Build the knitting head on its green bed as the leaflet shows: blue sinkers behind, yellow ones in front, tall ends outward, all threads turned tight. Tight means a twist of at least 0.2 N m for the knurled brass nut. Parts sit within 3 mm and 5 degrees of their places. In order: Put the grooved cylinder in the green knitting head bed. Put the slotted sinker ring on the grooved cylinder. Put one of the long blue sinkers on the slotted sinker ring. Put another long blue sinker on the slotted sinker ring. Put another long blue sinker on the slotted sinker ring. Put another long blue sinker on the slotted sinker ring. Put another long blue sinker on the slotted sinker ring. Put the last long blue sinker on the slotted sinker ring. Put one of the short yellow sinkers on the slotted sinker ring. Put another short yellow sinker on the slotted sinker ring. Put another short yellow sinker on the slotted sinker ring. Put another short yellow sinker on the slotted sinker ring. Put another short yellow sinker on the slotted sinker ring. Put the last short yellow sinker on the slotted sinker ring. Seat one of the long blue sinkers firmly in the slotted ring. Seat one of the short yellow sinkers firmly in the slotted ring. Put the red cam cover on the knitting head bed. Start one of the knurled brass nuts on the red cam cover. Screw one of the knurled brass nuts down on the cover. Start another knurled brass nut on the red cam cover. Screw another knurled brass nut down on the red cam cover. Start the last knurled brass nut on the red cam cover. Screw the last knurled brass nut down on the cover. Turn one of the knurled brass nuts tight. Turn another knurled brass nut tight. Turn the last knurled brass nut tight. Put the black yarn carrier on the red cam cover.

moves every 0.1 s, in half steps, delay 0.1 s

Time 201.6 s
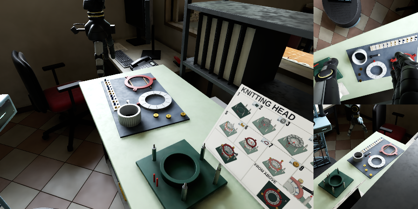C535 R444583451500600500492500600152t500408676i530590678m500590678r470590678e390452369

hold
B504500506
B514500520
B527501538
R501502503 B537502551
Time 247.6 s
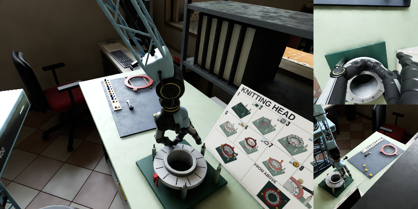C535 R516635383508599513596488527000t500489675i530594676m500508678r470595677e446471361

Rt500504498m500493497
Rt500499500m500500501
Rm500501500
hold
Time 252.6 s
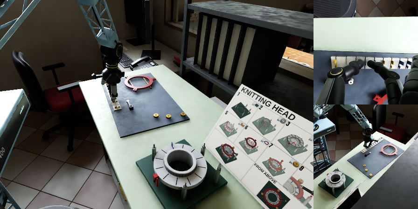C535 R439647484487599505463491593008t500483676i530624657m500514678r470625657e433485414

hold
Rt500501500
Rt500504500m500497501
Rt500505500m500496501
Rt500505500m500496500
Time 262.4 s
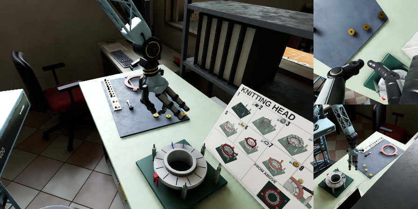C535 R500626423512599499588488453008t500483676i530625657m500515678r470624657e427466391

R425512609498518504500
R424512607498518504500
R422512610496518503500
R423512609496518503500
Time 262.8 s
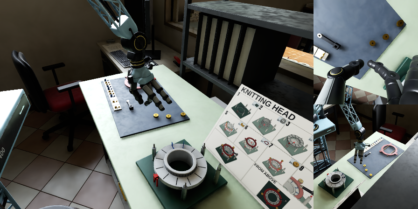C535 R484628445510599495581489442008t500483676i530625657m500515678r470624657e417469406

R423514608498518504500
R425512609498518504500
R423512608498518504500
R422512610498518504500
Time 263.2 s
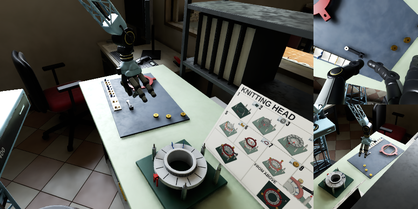C535 R468631468507599492572489432008t500483676i530625657m500515678r470624657e407474421

R423514609498518504500
R423512608498518504500e464538553
R423512608498518504500
R423512608500518504500
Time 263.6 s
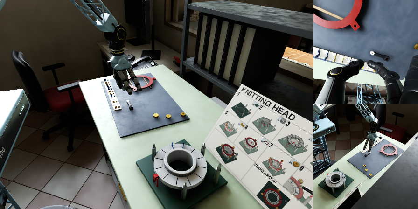C535 R452633490504599489563489423008t500483676i530625657m500515678r470624657e398481433

R423514608500518504500
R425512609500520504500
R425512609500520504500
R424512607501518503500
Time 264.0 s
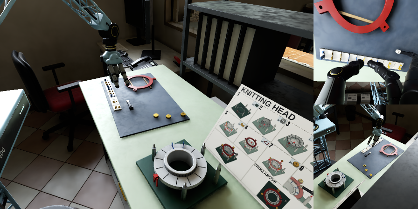C535 R437636513499599488552490415008t500483676i530625657m500515678r470624657e391491444

R424514607501518503500
R429512598500516504500
R441510584500514504500
R459514560501510503500
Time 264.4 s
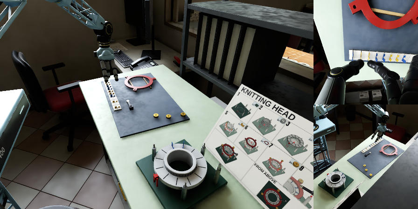C535 R422638534495599487541490410008t500483676i530625657m500515678r470624657e384504454

R476520535502506501500
R490518515
hold
R501500498502500501500
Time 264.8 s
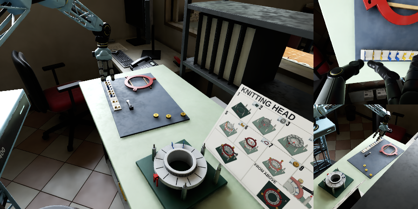C535 R417642541494599487538490408008t500483676i530625657m500515678r470624657e382512458

hold
R501500498
hold
hold
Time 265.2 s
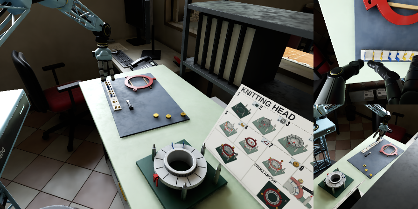C535 R417642541494599488538491408008t500483676i530625657m500515678r470624657e382512458

hold
hold
R498510499
R501522498
R501528498501500498500
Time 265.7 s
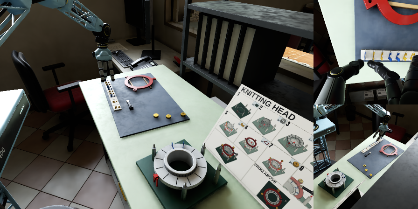C535 R417643540494599488538491408008t500483676i530625657m500515678r470624657e382512458

R500524500
R500512500
R500504500
hold
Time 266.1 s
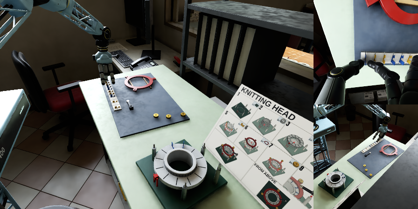C535 R417647541495599488538491408008t500483676i530625657m500515678r470624657e382515459

hold
Rt500501500m500498500
Rt500504500m500495500
hold
Rt500504500m500495500
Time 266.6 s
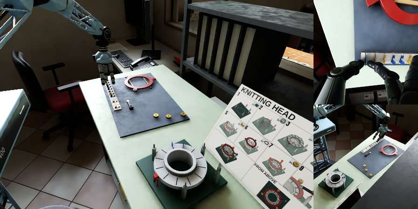C535 R417647541495599488538491408006t500484676i530625657m500513678r470624657e382515459

R501496498t500504500m500495500
R501478498t500504500
R501456498t500503499m500494497r500499501
R501438498t500507497i500496504m500488494r500495504
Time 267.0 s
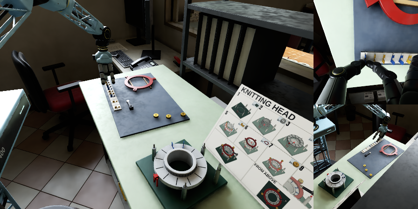C535 R417646540495599488538491408000t500487676i530625657m500509679r470624657e382514459

R505434491500496500500t500510495i500492507m500482491r500493506
R524428468500480500500t500510495i500491507m500484492r500492506
R547428439500460500500t500511495i500492506m500482492r500492506
R566448411499444502500i500492506r500492506
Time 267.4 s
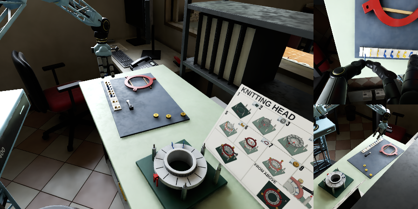C535 R419633538496599488543491410000t500489675i530618663m500508678r470618662e382504454

R575476395497436501500i500492505r500492505
R580496391498432499500i500492505r500492505
R580496389498430499500i500493505r500492505
R580494386498430499500i500492505r500492505
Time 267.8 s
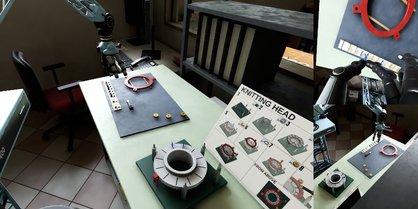C535 R433626518501599487577491436000t500489675i530608670m500508678r470608669e389490443

R581496389498432499500i500494503r500492504
R580496391498432499500i500500499r500491504
R581496389498432499500i500500499r500493503
R582496387498430499500i500496502
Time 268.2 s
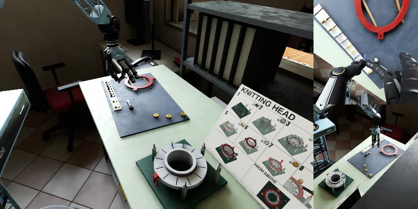C535 R450625496507599489598491481000t500489675i530601674m500508678r470599674e399479430

R581496389498432499500
R577496392500434500500i500494503r500499501
R575496395500436500500
R571496402500440500500
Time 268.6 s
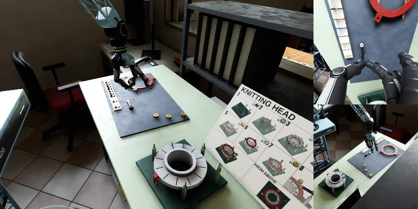C535 R466625473512599494595490529000t500489675i530597675m500508678r470595676e410471415

R565496410498444499500
R562496415498448499500
R560496419500452500500
R559498420500454500500
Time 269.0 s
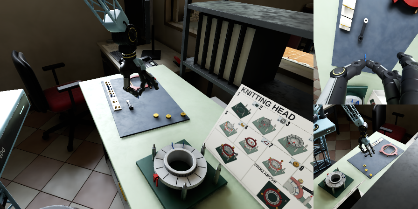C535 R480624455514599499575490565000t500489675i530596676m500508678r470595676e420466400

R557498424500454500500e536492438
R554498425500454500500e527494446
R554496425500454500500e524496452
R554498425500454500500e524498452
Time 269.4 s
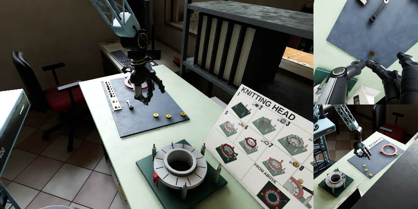C535 R491624439514599504550490586000t500489675i530596676m500508678r470595676e428465387

R554498425500454500500e526500453
R556498426500454500500e527502451
R556496426500454500500e528504452
R557498424500452500500e528508452
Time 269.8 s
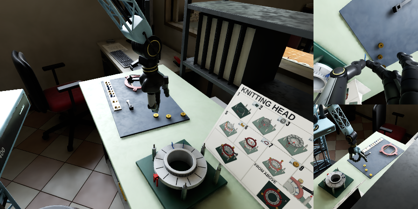C535 R502623424512599508520490598000t500489675i530596676m500508678r470595676e434465376

R555498423500452500500e528510452
R555498423500452500500e534514441
R558496422500452500500e538516430
R558500422500452500500e542522423
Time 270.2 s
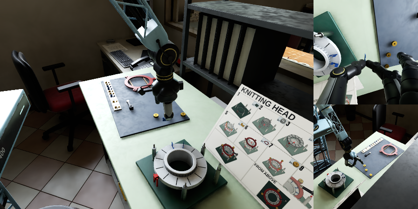C535 R514622408508599512486490598000t500489675i530596676m500508678r470595676e440467366

R562498420502450501500e542526418
R565498413502446501500
R567502409501444498500
R564518416501448498500
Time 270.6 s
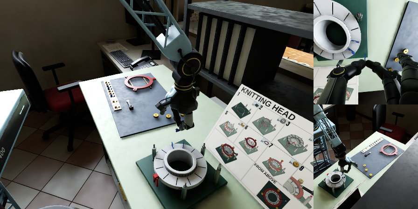C535 R526622392503599514452489587000t500489675i530596676m500508678r470595676e448472349

R549532435500458500500
R529540463500476500500
R512536486
R500520500
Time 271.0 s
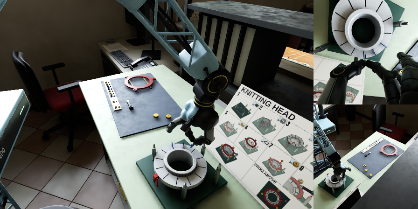C535 R536628378498599515428488569000t500489675i530596676m500508678r470594676e457481337

hold
hold
R500500500500500500500
R500502500
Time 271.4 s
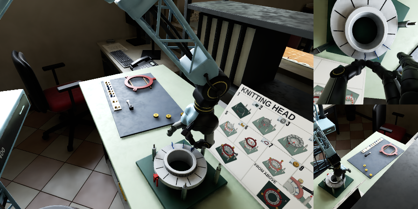C535 R536630378499599515428489569000t500489675i530596676m500508678r470594676e458482337

R499506497
R497508496
R497510496
R499508497
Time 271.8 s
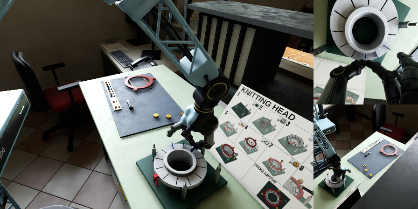C535 R536631378499599515428489569000t500489675i530596676m500508678r470594676e459483337

R499506497500498500500
R500504500
R500506500
R498510499
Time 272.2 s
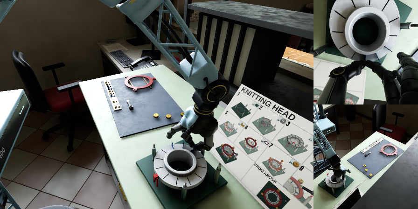C535 R536633377499599515427489568000t500489675i530596676m500508678r470594676e459484336

R500500500
hold
hold
hold
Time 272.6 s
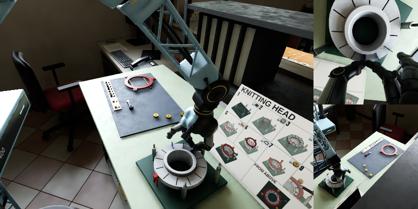C535 R536633377499599515427489568000t500489675i530596676m500508678r470594676e460484336

hold
hold
hold
R499498497
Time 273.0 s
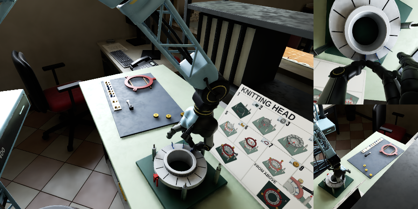C535 R536633377499599515427489568000t500489675i530596676m500508678r470594676e460484336

R499496497
hold
R501500503
R501504503
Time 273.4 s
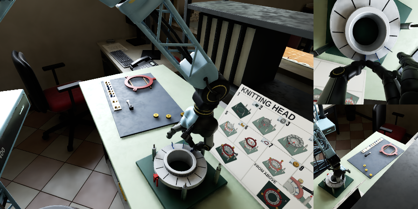C535 R536632377499599515427489568000t500489675i530596676m500508678r470594676e459483336

R500506500
R501508498
R499510497
R498512499
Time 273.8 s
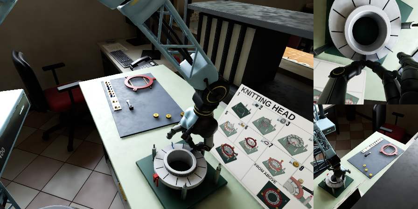C535 R536633377499599515427489568000t500489675i530596676m500508678r470594676e460484336

R500498500
hold
hold
hold
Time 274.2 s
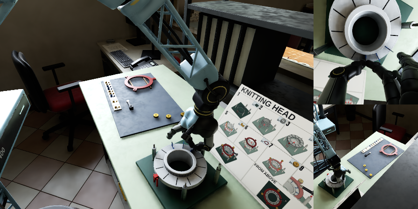C535 R536633377499599515427489568000t500489675i530596676m500508678r470594676e460484336

hold
hold
hold
hold
hold
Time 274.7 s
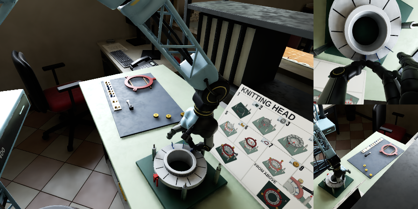C535 R536633377499599515427489568000t500489675i530596676m500508678r470594676e460484336

R503500504
R507500508
hold
R502502501
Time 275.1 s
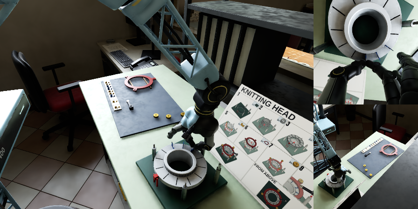C535 R537633378499599515427489568000t500489675i530596676m500508678r470594676e460485337

R497506496
R496510495
R496510495
R500498500
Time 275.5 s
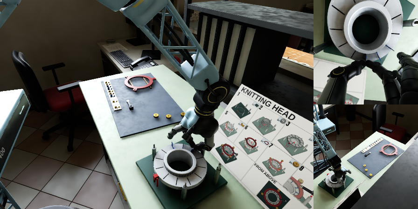C535 R537634378499599515427489568000t500489675i530596676m500508678r470594676e461485337

hold
hold
hold
hold
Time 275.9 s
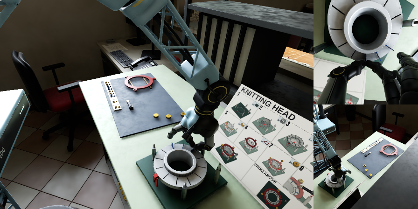C535 R537634378499599515427489568000t500489675i530596676m500508678r470594676e461485337

hold
R498486499
R498474499
R498476499
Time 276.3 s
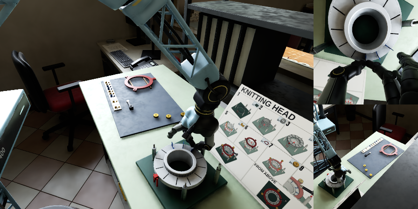C535 R537632378499599515428489568000t500489675i530596676m500508678r470594676e460485337

R500490500
Rt500510496i500499500m500481490
hold
hold
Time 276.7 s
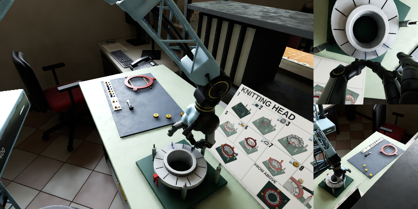C535 R537630378499599515428489568000t500489675i530595676m500508678r470594676e459483336

R498504499
R496508498
R497510496
R499508497
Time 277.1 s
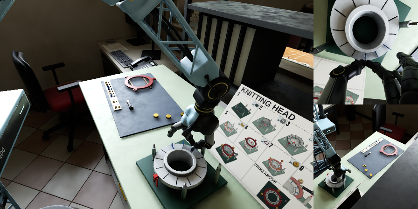C535 R536631378499599515427489568000t500489675i530594676m500508678r470594676e459483336

R500506500
R500506500
R498506499
R498508499
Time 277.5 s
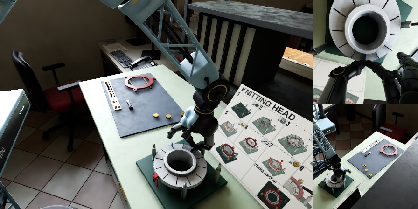C535 R536633378499599515427489568000t500489675i530594676m500508678r470594676e460484336

R500510500
R500512500
hold
R498498499
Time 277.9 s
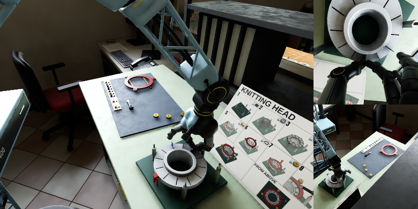C535 R537634378499599515427489568000t500489675i530594676m500508678r470594676e460485336

hold
hold
hold
hold
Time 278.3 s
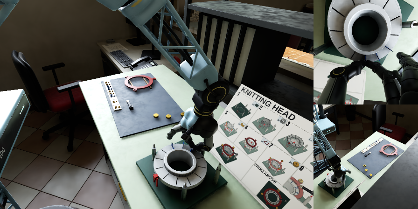C535 R536634378499599515427489568000t500489675i530594676m500508678r470594676e460485336

hold
hold
R503498499
R504496502
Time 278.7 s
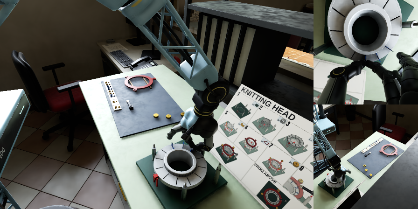C535 R536634378499599515427489568000t500489675i530594676m500508678r470594676e460485336

R506496506
R509498509
R506500506m500482491
R500504500
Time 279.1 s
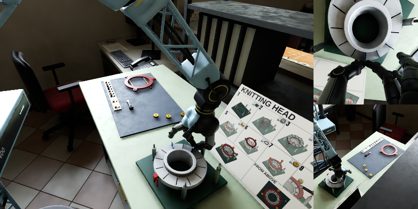C535 R538633379499599515428489568000t500489675i530594676m500508678r470594676e461485337

R497506496
R497510496
R497508496
hold
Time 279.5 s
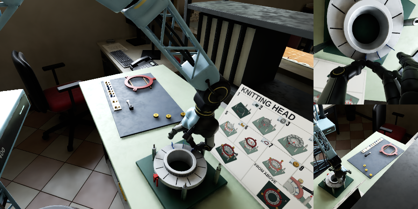C535 R537635378499599515427489568000t500489675i530594676m500508678r470594676e461486337

R499502497
hold
hold
Rt500506498m500490496
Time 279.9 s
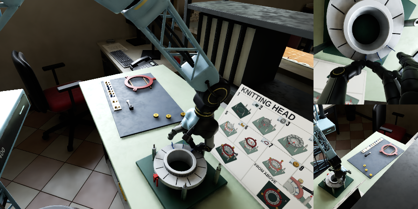C535 R537635378499599515427489568000t500489675i530594676m500508678r470594676e461486336

Rt500501500m500499500
Rt500499500m500501500
hold
Rt500498500m500500499
